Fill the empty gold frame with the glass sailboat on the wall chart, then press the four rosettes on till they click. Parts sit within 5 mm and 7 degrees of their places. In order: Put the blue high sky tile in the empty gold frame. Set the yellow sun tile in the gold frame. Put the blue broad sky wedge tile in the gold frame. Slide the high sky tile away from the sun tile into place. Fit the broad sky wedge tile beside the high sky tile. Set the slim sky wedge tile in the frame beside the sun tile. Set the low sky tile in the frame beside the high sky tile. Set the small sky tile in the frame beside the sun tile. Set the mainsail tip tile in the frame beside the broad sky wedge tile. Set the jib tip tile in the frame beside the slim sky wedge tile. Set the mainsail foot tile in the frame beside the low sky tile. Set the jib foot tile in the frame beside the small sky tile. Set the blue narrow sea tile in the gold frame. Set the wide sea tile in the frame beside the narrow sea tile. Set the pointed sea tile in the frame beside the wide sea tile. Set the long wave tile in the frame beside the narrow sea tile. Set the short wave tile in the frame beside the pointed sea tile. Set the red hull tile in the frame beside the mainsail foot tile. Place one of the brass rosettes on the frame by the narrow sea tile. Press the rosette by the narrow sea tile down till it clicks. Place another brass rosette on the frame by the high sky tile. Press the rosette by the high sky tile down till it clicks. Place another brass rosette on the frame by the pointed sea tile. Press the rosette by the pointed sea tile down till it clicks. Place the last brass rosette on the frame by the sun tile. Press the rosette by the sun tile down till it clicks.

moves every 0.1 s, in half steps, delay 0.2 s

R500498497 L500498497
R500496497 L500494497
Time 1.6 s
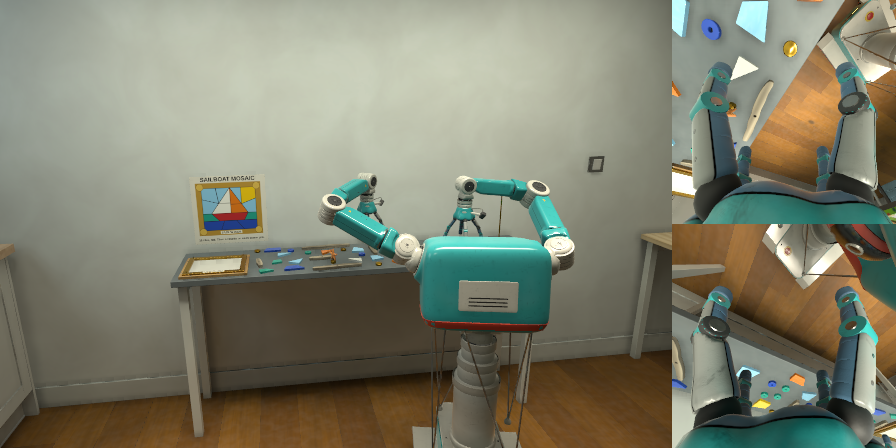C515 R625639711500600500401500511126t500427623i572500623m500572623r428500623e696598716 L529641747500600499599500488126t500573623i573500623m500427623r427500623e492603688

R500488497e498500503 L500488497e499498502
R500478497e498496503 L501478498e498492503
R500472497e498488503 L500472497e498482503
R500466497e497480500 L500464497e497472500
R500458497e498472499 L500458497e500466500
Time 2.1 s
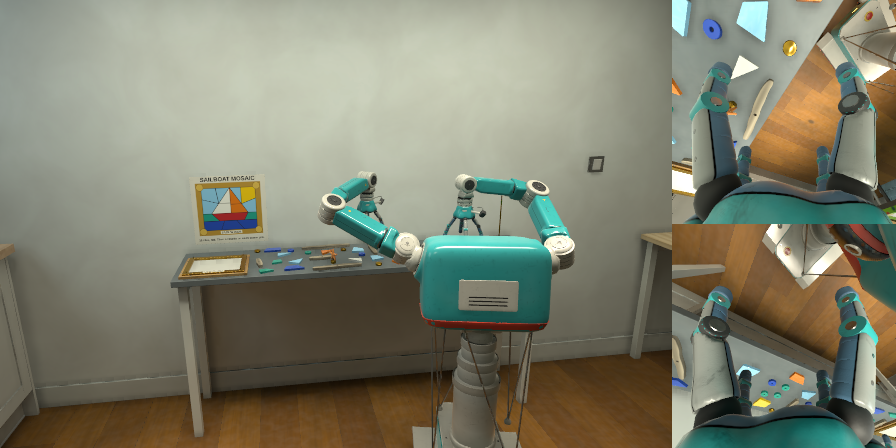C515 R625636710499600500401500511126t500427623i572500623m500572623r428500623e695598716 L529638747500600499599500488126t500573623i573500623m500427623r427500623e492602688

R501452498e497468498 L501452498e500464503
R501446498e496464495 L501446498e500462503
R498448499e496464495 L500448500e502460501
R498458499e498466496 L498458499e501462498
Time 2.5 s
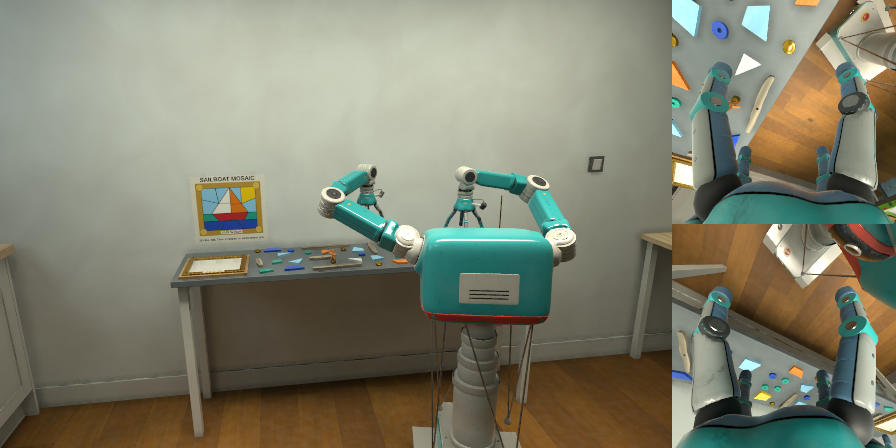C515 R625628710500600500401500511126t500427623i572500623m500572623r428500623e695592716 L529630747500600499599500488126t500573623i573500623m500427623r427500623e492595689

R501460498503500500500e500468497 L500462497e498464499
R501456498e500464497 L501454498e500462500
R500456497500500500500e500464497 L501454498e500460500
R498456499e500464497 L501456498e498460499
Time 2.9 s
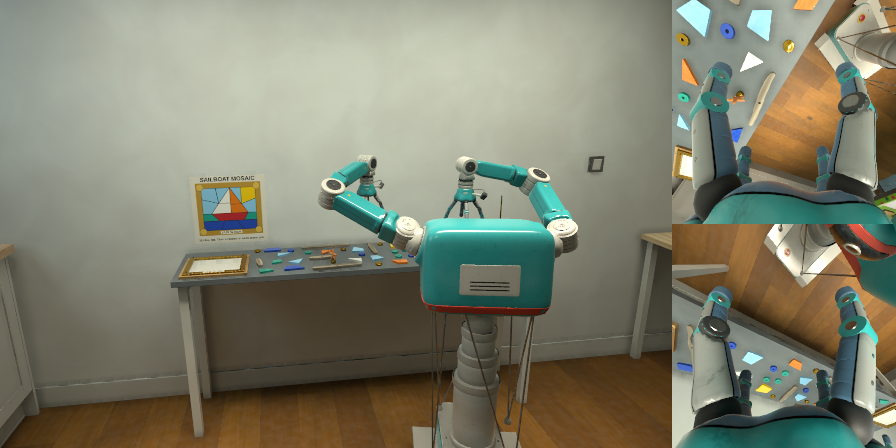C515 R625618710500600500401500511126t500427623i572500623m500572623r428500623e694584715 L529620747500600499599500488126t500573623i573500623m500427623r427500623e492587689

R500456500e500462497 L500456500e498460499
R501454498e500460497 L498454499e500460500
R501452498e500460497 L500452497e500460500
R498454499e500462497 L501456498e500460500
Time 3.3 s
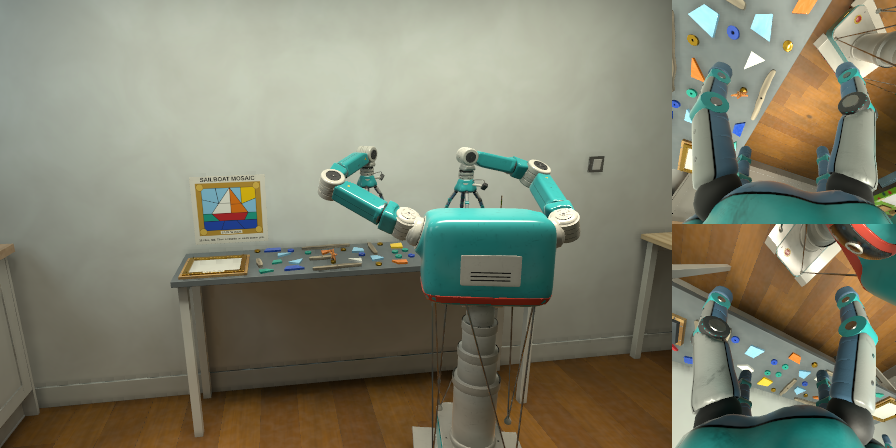C515 R625608710500600500401500511126t500427623i572500623m500572623r428500623e694574714 L529610747500600499599500488126t500573623i573500623m500427623r427500623e492575689

R498454499e500462497 L500454500e500460500
R500456497e500464497 L500456500e500462500
R500458497e498464499 L501458498e500464500
R501460498e500466500 L500458497e498464499
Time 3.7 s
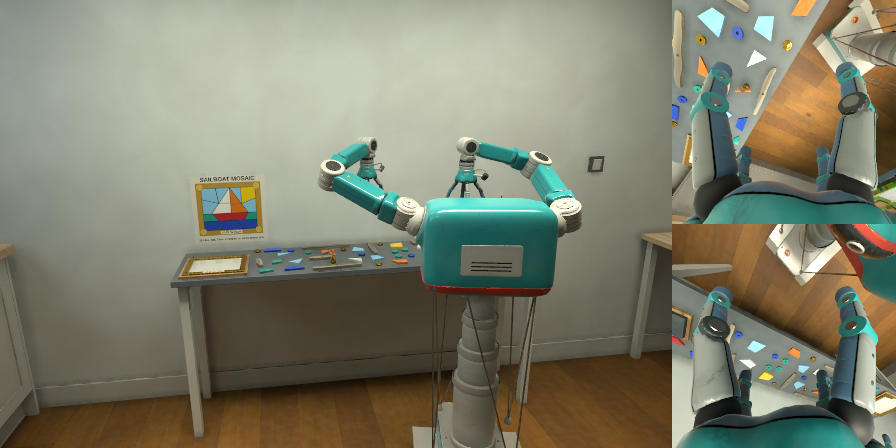C515 R625600710500600500401500511126t500427623i572500623m500572623r428500623e694568714 L529601747500600499599500488126t500573623i573500623m500427623r427500623e492569689

R500456500e500464500 L498456499e499464502
R500454500e498462499 L500454500e499462502
R498454499e498460499 L501454498e499462502
R500454497e500460500 L501454498e500460500
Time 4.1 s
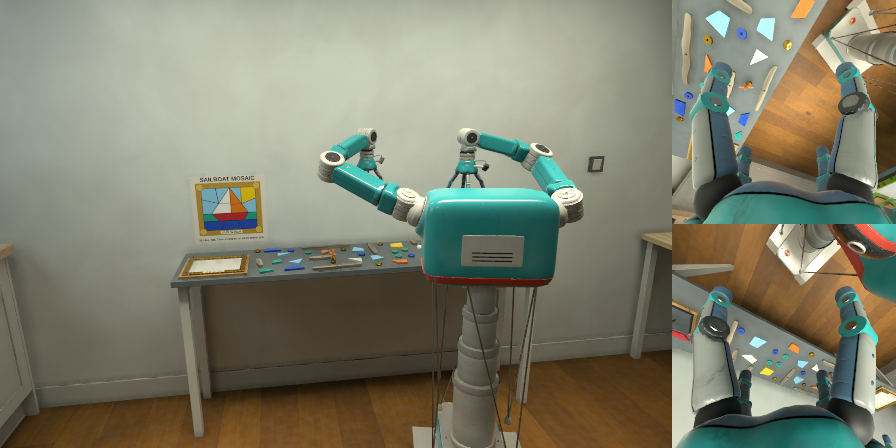C515 R625589710500600500401500511126t500427623i572500623m500572623r428500623e693558713 L529591747500600499599500488126t500573623i573500623m500427623r427500623e492559690

R501456498e500462500 L500458497e500462500
R501458498e500466500 L500458497e499464502
R498456499e500464500 L500456500e499464502
R498456499e500462500 L500456500e500464503
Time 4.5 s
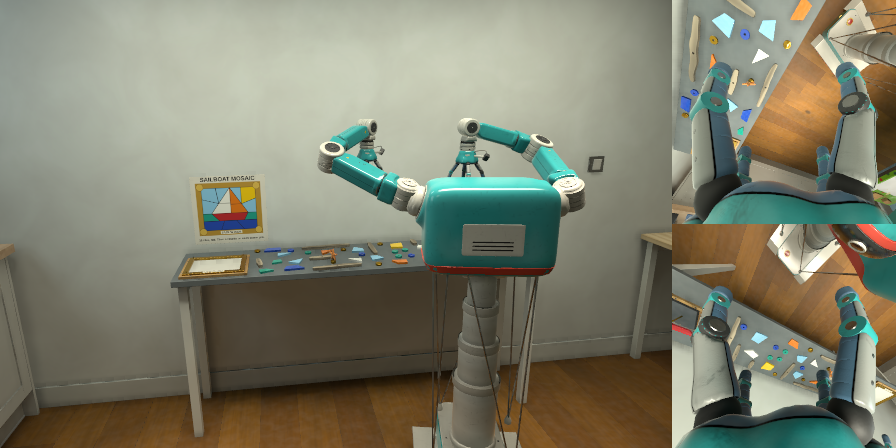C515 R625581710500600500401500511126t500427623i572500623m500572623r428500623e693551713 L529583747500600499599500488126t500573623i573500623m500427623r427500623e492552690

R501458498e500464500 L500458497e499466502
R500458497e499466502 L500456497e498468503
R500456497e499464502 L501454498e499466504
R501456498e499466502 L500458500e499466504
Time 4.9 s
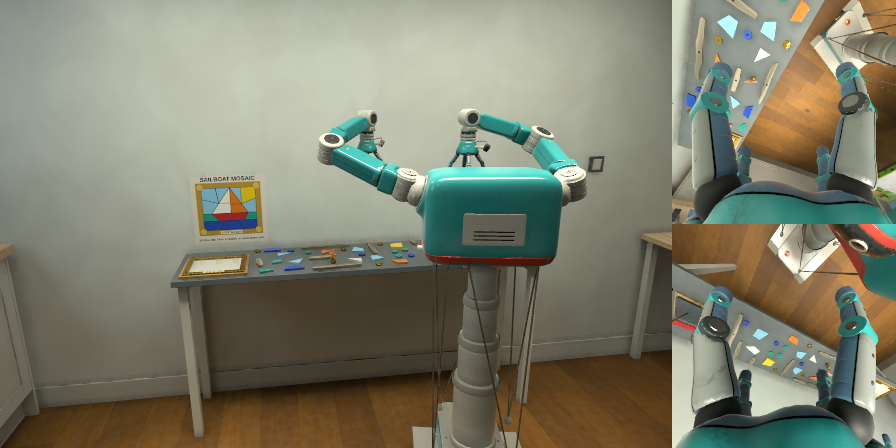C515 R625573711500600500401500511126t500427623i572500623m500572623r428500623e693543713 L529574747500600499599500488126t500573623i573500623m500427623r427500623e492545691

R501462498e500470503 L501464498e498470503
R498472499e499474504 L500470497e496472502
R498478499e499484504 L500478497e496482502
R500488497 L498488499e498498503
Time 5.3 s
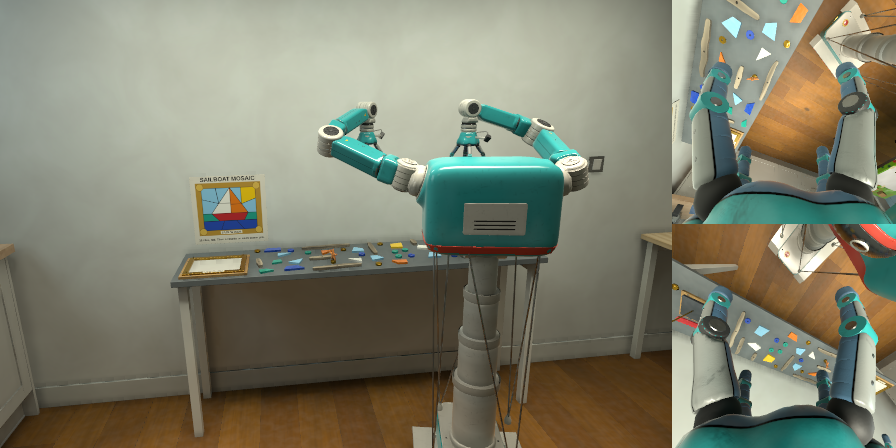C515 R625563711500600500401500511126t500427623i572500623m500572623r428500623e692535714 L529565747500600499599500488126t500573623i573500623m500427623r427500623e491536692

hold
hold
hold
hold
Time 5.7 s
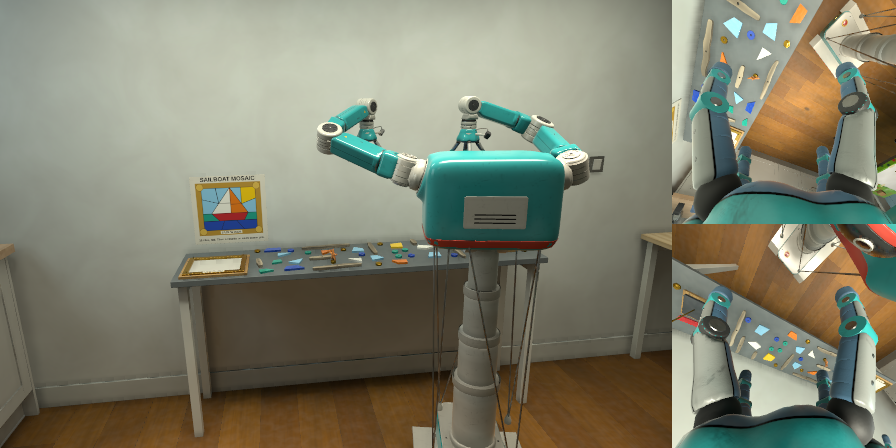C515 R625562711500600500401500511126t500427623i572500623m500572623r428500623e692534714 L529564747500600499599500488126t500573623i573500623m500427623r427500623e491536692

hold
L501496498 B500500501
B500500505
B501500511
R500496497 B502500518
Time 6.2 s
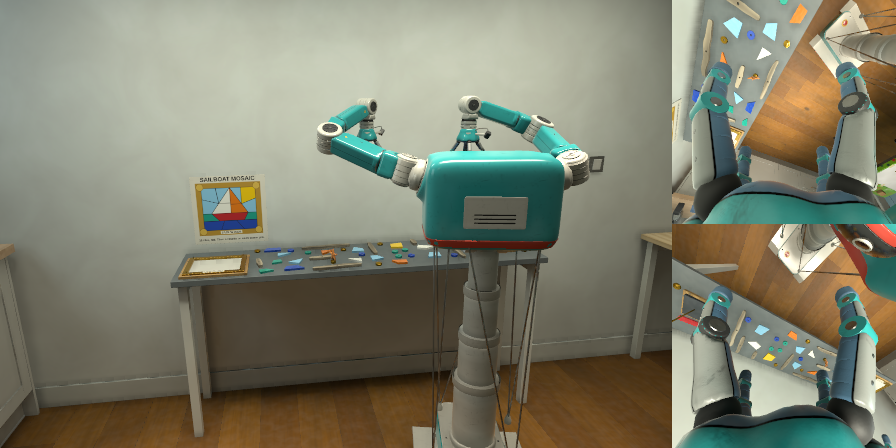C515 R625562711500600500401500511126t500427623i572500623m500572623r428500623e692534714 L529563747500600499599500488126t500573623i573500623m500427623r427500623e491536692

B502501524
L498496496 B502502529
L498496496 B502503535
B503504539
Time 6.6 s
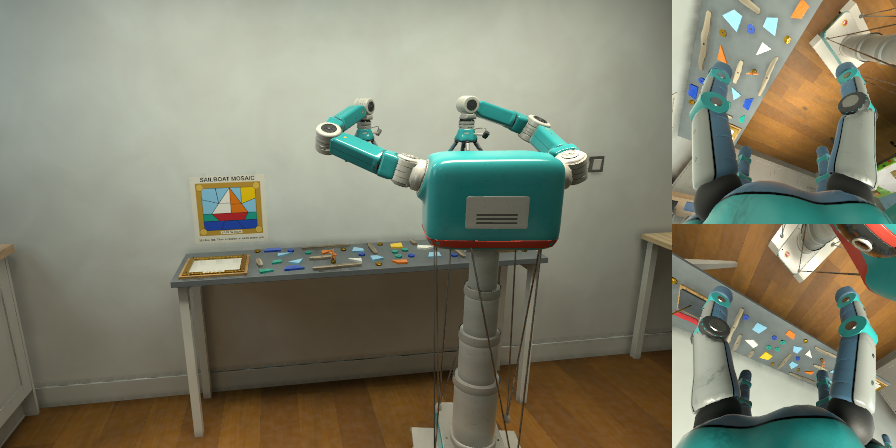C515 R622562711500600500400500507126t500427623i572500623m500572623r428500623e690534717 L525563744500600499600500492126t500573623i573500623m500427623r427500623e490536687

B504505544
B504506548
R498498499 L498498499 B504508550
L500498497 B504510554
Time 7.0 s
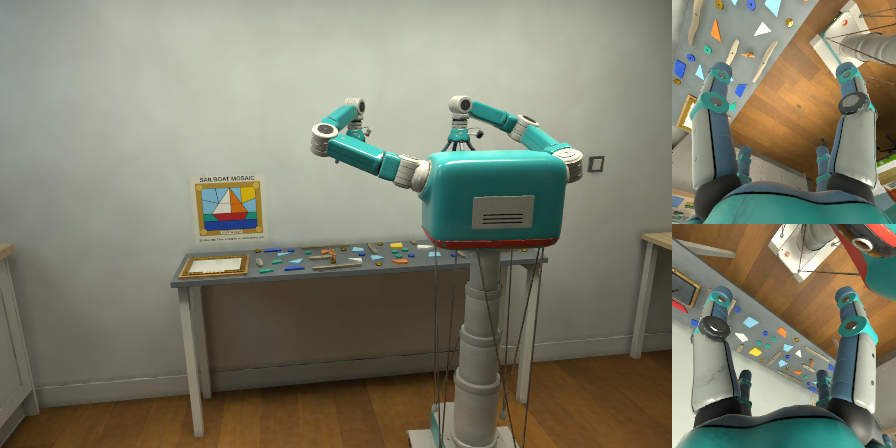C515 R615561712500600500400500495126t500427623i572500623m500572623r428500623e681534726 L514563732500600499600500504126t500573623i573500623m500427623r427500623e486536671

L500498497 B505511558
B505513561
B505515564
B506518567
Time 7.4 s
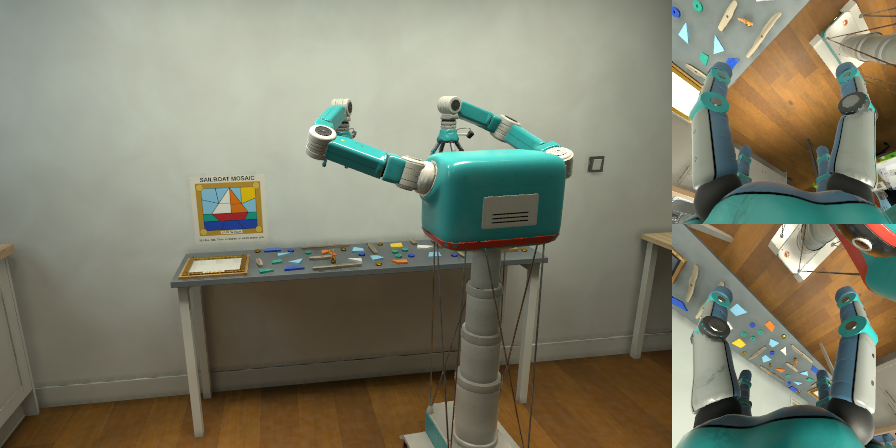C515 R604562711500600500403500478126t500427623i572500623m500572623r428500623e666534737 L502563713500600499598500522126t500573623i573500623m500427623r427500623e484536649

B507520570
R498498499 B507523569
B508525570
L501496498 B510528572
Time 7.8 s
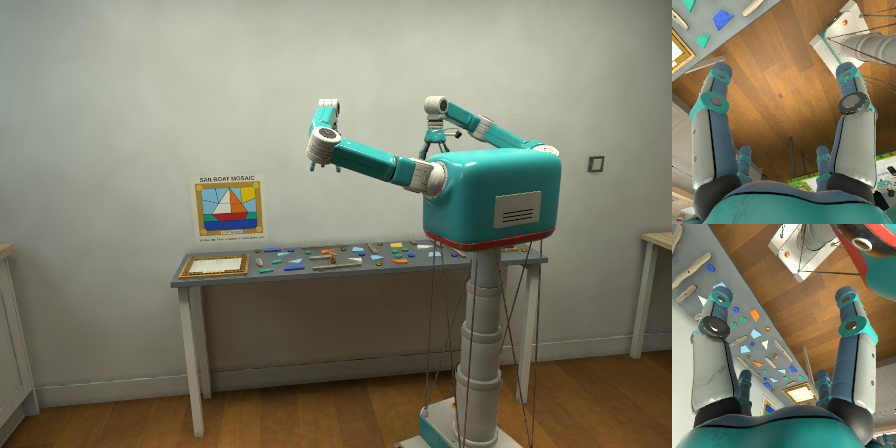C515 R589562707500600500411500454126t500427623i572500623m500572623r428500623e640534749 L489563684500600499589500546126t500573623i573500623m500427623r427500623e490536614

R500496497 B511530568
R497498500 B512533567
B513535568
L501498498 B513537568
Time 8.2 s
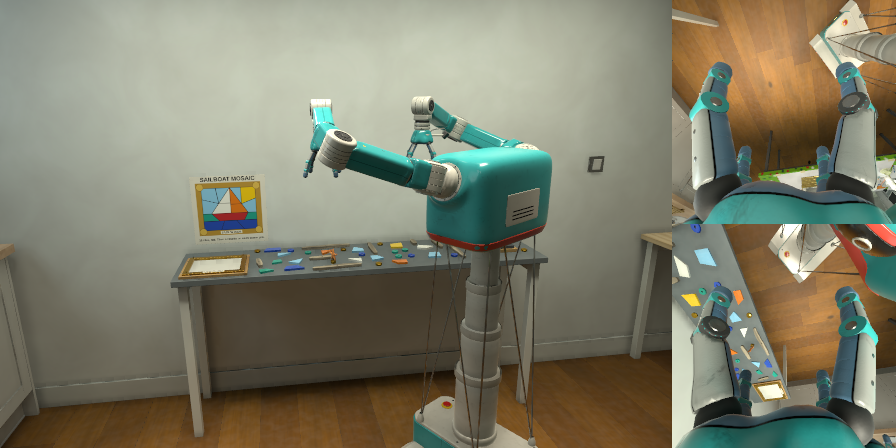C515 R577561701500600500424500435126t500427623i572500623m500572623r428500623e620534753 L485563655500600499577500564126t500573623i573500623m500427623r427500623e499536591

B512539565
B511541564
B511544563
B510546561
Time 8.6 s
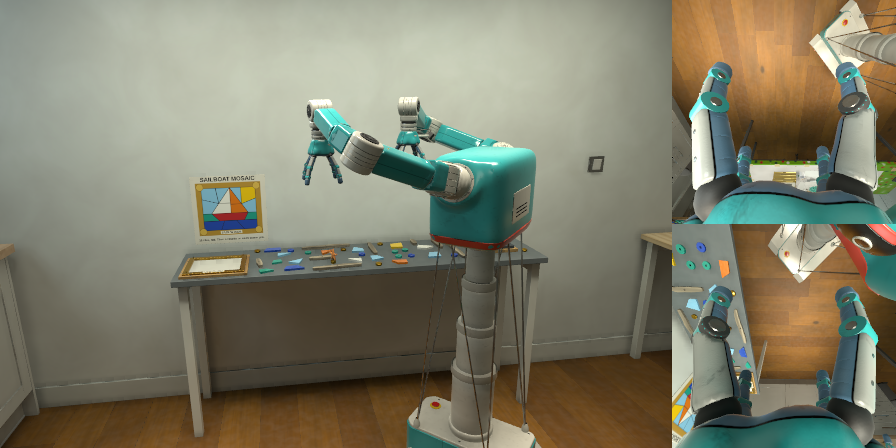C515 R561562690500600500446500416126t500427623i572500623m500572623r428500623e585534752 L487563621501600499555500584126t500573623i573500623m500427623r427500623e522536560

B509548560
B509551557
B509553554
B508555550
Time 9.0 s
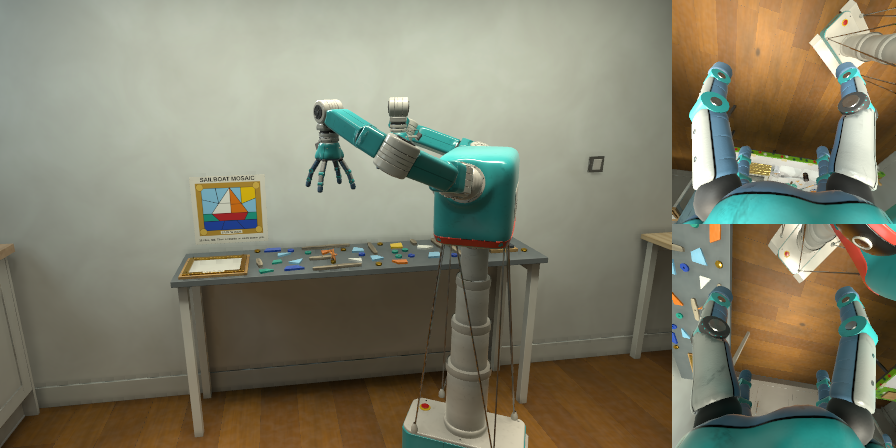C515 R551562679500600500467500406126t500427623i572500623m500572623r428500623e560534745 L495563594501600499533500594126t500573623i573500623m500427623r427500623e543536543

L498498499 B507557547
B506559543
B505562537
B504564533
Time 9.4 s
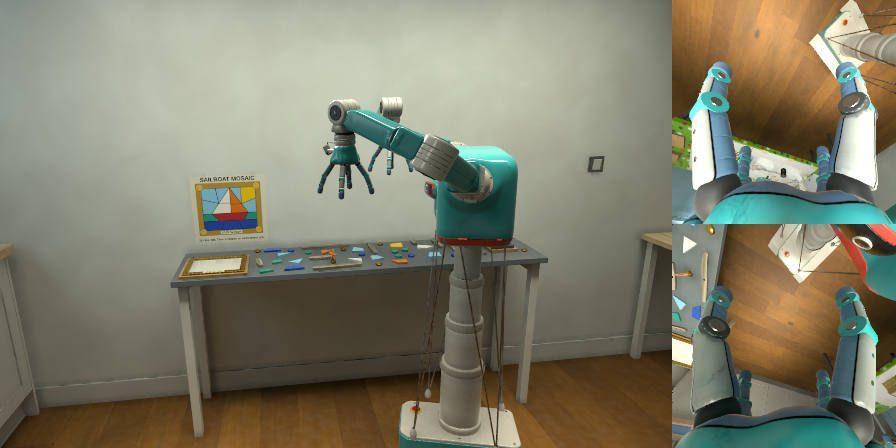C515 R545562669500600500485500401126t500427623i572500623m500572623r428500623e544534737 L505563575501600500516500599126t500573623i573500623m500427623r427500623e559536535

L499498502 B503565529
B502567524
B502568518
B501570514
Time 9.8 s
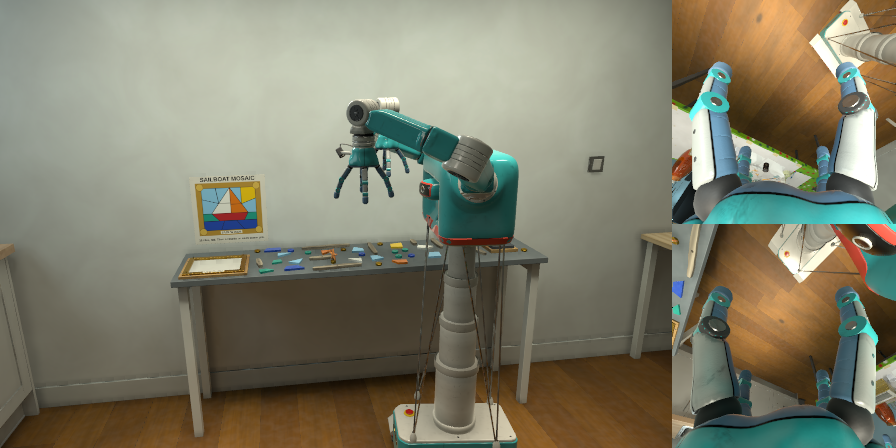C515 R541562659500600500501500400126t500427623i572500623m500572623r428500623e529534726 L517563560501600500499500600126t500573623i573500623m500427623r427500623e576536530

B500571508
B499572502
L502496501 B498573496
B497574492
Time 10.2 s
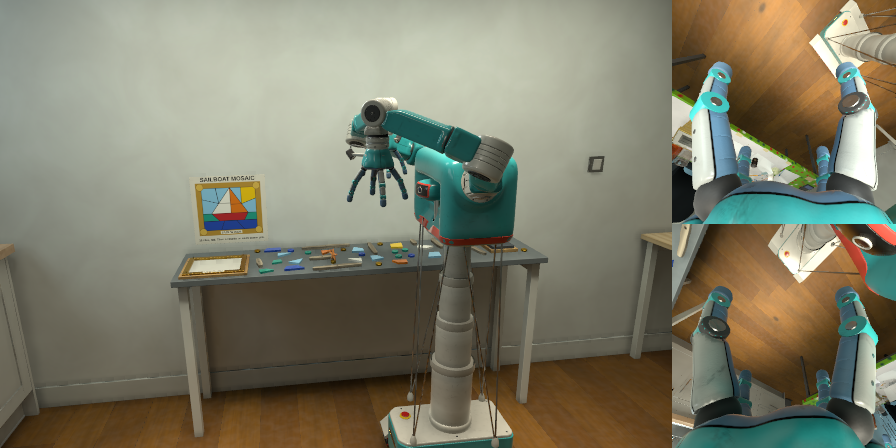C515 R538562653500600500512500401126t500427623i572500623m500572623r428500623e519534718 L525563551501600500489500599126t500573623i573500623m500427623r427500623e587536528

B496574498
hold
L505498496
L506498495
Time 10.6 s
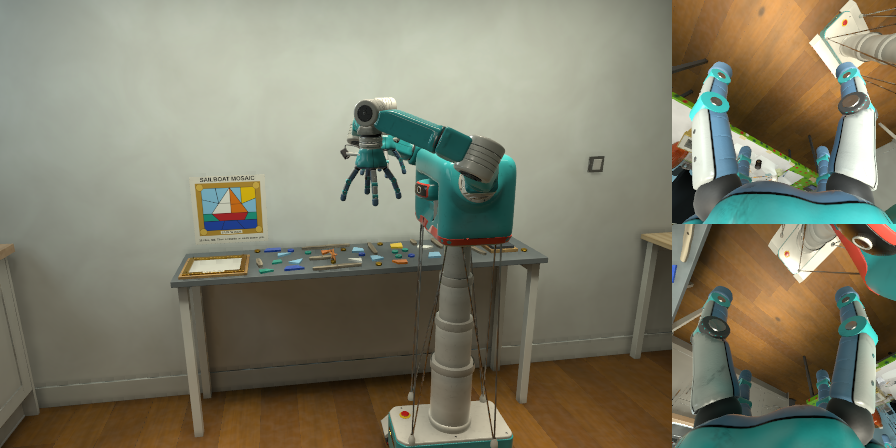C515 R538562656500600500508500400126t500427623i572500623m500572623r428500623e522534721 L520563555501600500493501600126t500573623i573500623m500427623r427500623e583536528

hold
hold
hold
hold
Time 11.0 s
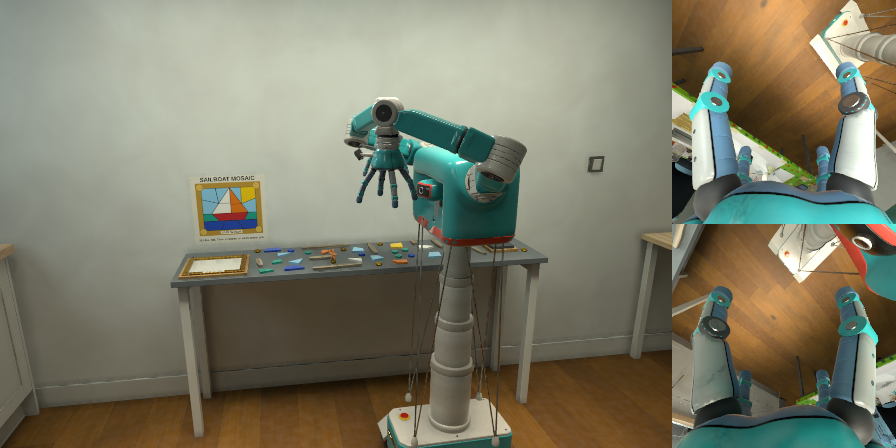C515 R539561650499600500515500401126t500427623i572500623m500572623r428500623e517534715 L529563548501600500485500599126t500573623i573500623m500427623r427500623e592536527

R511496495500500500500
hold
B500500495
B494501472
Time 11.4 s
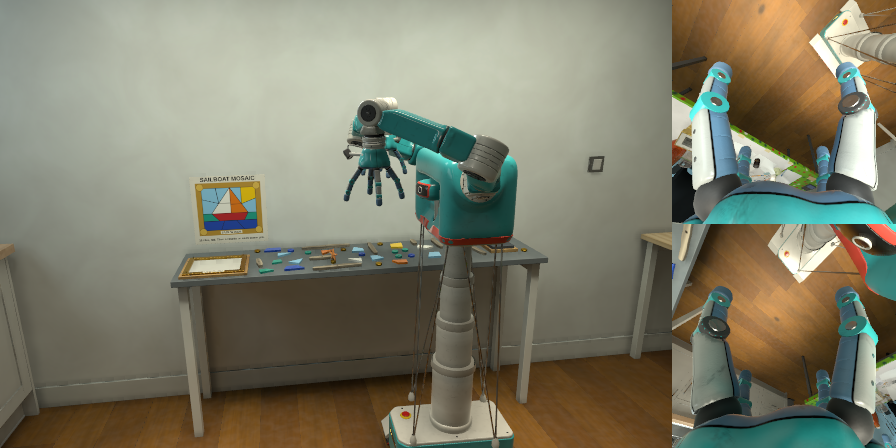C515 R539561653500600499511499401126t500427623i572500623m500572623r428500623e521534718 L525563552501600500490501599126t500573623i573500623m500427623r427500623e587536528

R497500508 L497496508 B484501479
B474501487
B464497512
B455496510
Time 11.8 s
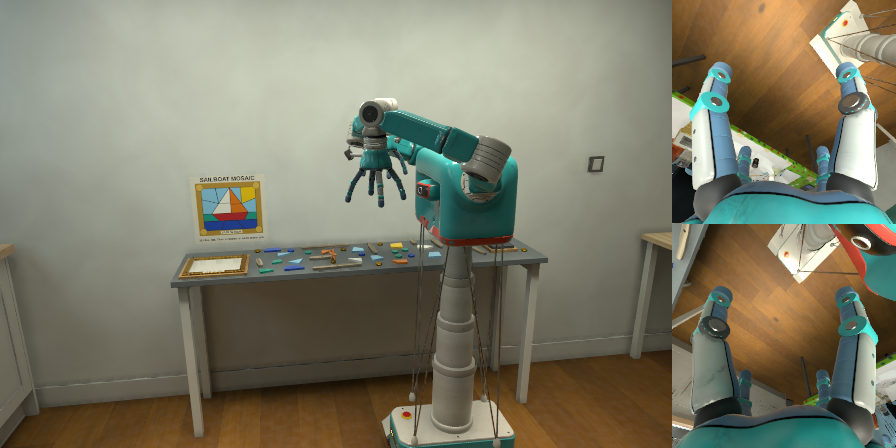C515 R541562655501600499508499400126t500427623i572500623m500572623r428500623e528534721 L523564555502600500493501600126t500573623i573500623m500427623r427500623e588536528

B447497505
B441498500
B436498498
B433498498
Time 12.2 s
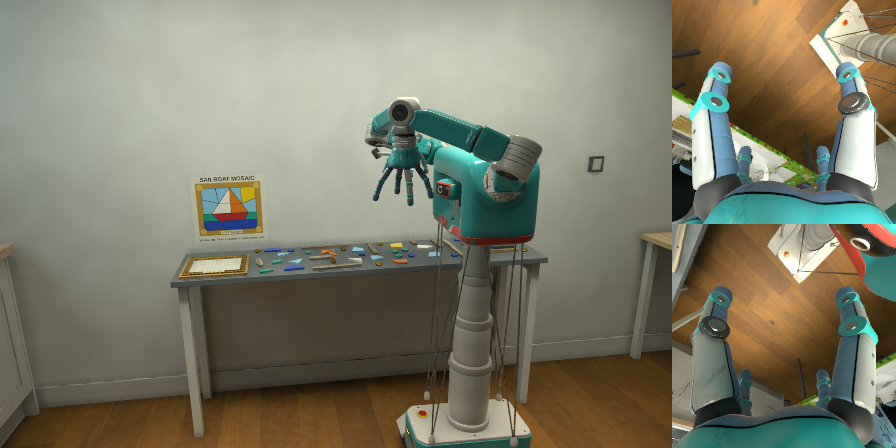C515 R563562656500600500510500400126t500427623i572500623m500572623r428500623e549534721 L547563555501600500491500600126t500573623i573500623m500427623r427500623e613536530

B432498497
B434499496
B437499495
B443499495
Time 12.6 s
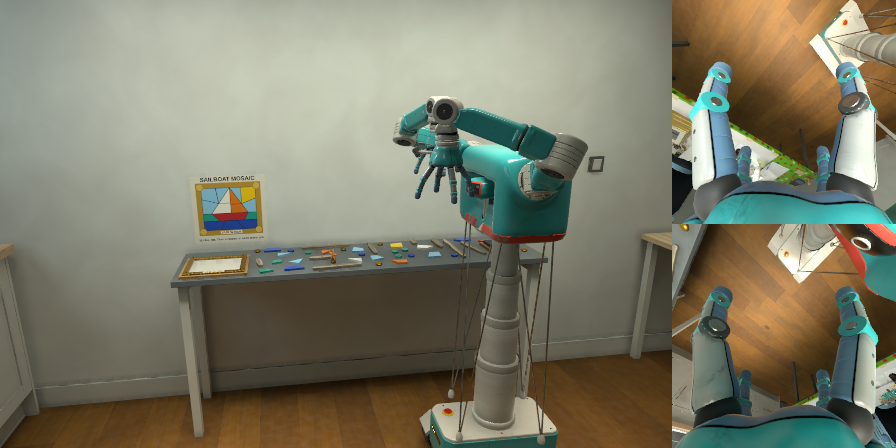C515 R592562658500600500510500400126t500427623i572500623m500572623r428500623e577534724 L576563557501600500491500600126t500573623i573500623m500427623r427500623e641536533

B449499494
B458499494
B468499494
B479499494
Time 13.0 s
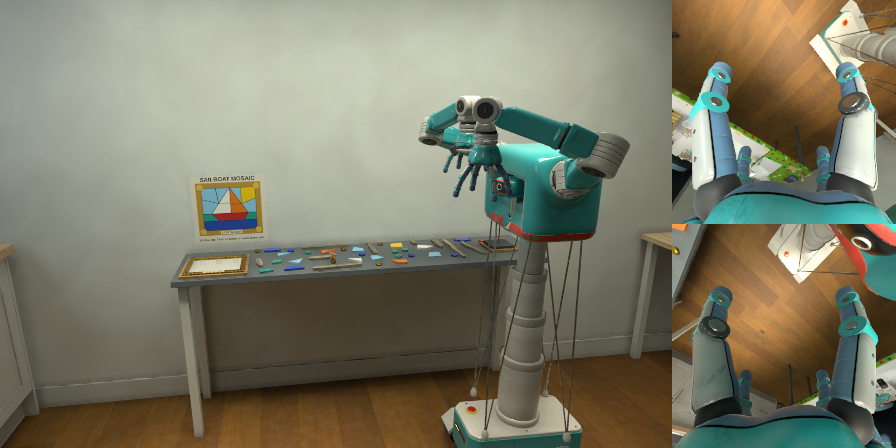C515 R613561660500600500510500400126t500427623i572500623m500572623r428500623e595534726 L597563559501600500491500600126t500573623i573500623m500427623r427500623e659536534

B490499494
hold
L496500499
hold
